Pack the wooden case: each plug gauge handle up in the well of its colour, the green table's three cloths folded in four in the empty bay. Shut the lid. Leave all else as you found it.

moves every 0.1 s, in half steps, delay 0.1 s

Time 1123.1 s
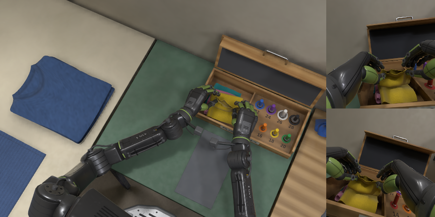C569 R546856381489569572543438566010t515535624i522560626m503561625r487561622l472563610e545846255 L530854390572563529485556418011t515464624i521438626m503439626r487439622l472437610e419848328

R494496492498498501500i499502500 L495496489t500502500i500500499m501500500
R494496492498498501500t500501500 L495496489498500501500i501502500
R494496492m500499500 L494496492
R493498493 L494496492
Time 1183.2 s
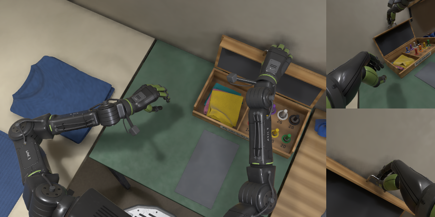C569 R572806409528579555535438570002t515543624i521560625m504560625r487557622l472556610e551806292 L480834377551585512439546435023t515472624i521435625m504434625r488433622l473432610e365819345

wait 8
R501498497500500500500
hold
hold
hold
R501498497
hold
hold
hold
R501500497498500501500t501503499i500498500m500498499
R501504497t500501500i500499500m500499500r500499500
R500504500496500501500t500499500i500501500m500501500r500501500l500501500
R500502500494500502500t500496500i500504500m500504500r500504500l500504500
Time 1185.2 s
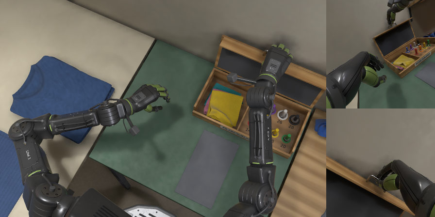C569 R572806409527579555535439571003t515542624i521560625m504560625r487556622l472556610e550806292 L480834377551585512439546435023t515472624i521435625m504434625r488433622l473432610e365819345

R503502501493500505500
R501500502495500503500
R500496500495500503500r500501500
R499494498495500503500i500497500m500498500
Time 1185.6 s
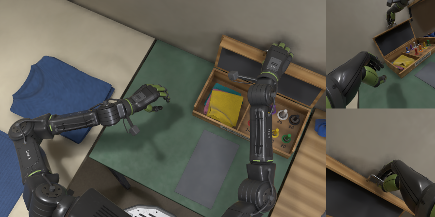C569 R573807410526582551536443574010t515539624i521564625m504563625r487560622l472560610e550803293 L480834377551585511439545435023t515472624i521435625m504434625r488433622l473432610e365819345

R501494497i500496500
R501496497498500501500t500495500i500497500r500502500l500504500
Ri500499500
hold
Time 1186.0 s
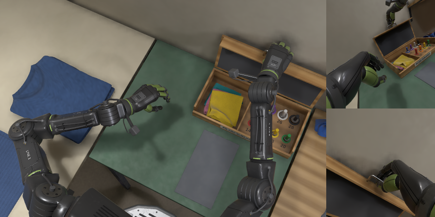C569 R572806410524584549537445575009t515538624i521561625m504562625r487561622l472561610e549802294 L480834377551585512439546435023t515472624i521435625m504434625r488433622l473432610e365819345

hold
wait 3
R501496494
hold
hold
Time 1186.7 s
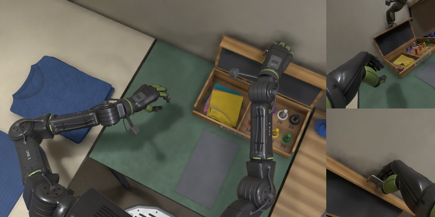C569 R572806410524584549537445575013t515534624i521561625m504561625r487562622l472564610e549801294 L480834377551585512439546435023t515472624i521435625m504434625r488433622l473432610e365819345

R501498497
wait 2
R499500496
Rt500499501
R501502497
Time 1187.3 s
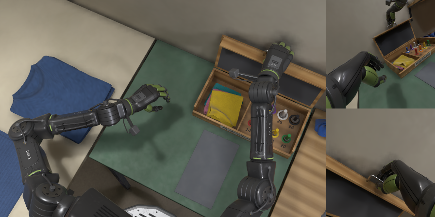C569 R573806410524584549537445575013t515534624i521561625m504561625r487562622l472564610e549802294 L480834377551585512439546435023t515472624i521435625m504434625r488433622l473432610e365819345

hold
R501502497i500501500
R501502497500502500500
hold
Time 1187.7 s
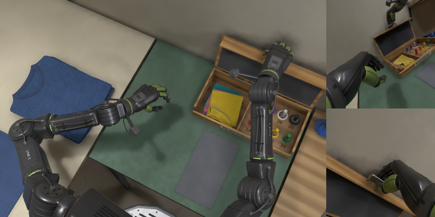C569 R573807410525584549537445575014t515533625i521562625m504561625r487562622l472564610e549802294 L480834377551585512439546435023t515472624i521435625m504434625r488433622l473432610e365819345

Ri500499500
Ri500499500
hold
Rt500506500i500495500m500495500r500494500l500494500
hold
R499498496t500506500i500498500m500499500r501494500l500494499
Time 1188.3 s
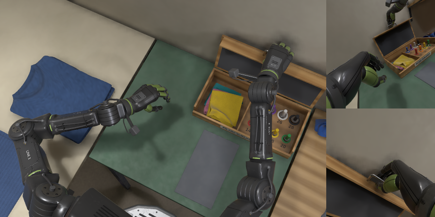C569 R573807410525584549538445575010t515535625i521560626m504560626r487560622l472561610e549802295 L480834377551585512439546435023t515472624i521435625m504434625r488433622l473432610e365819345

Rt500505500i500501500m500502500r501501499l501493499
R498498494501498502500t500505500
Rt500505498i500495499m500496499r500498499
Rt501510495i499491497m500494498r500499500
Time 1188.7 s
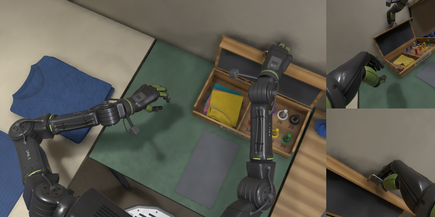C569 R573807410524584549537446575005t515540625i521559626m504560626r488560622l473554609e549802294 L480834377551585512439546435023t515472624i521435625m504434625r488433622l473432610e365819345

R498496497t502516493i499488496m500492498r500498499
Ri499491497m500495499r500498499
R498494497500500500500m500497499
hold
Rt501514494
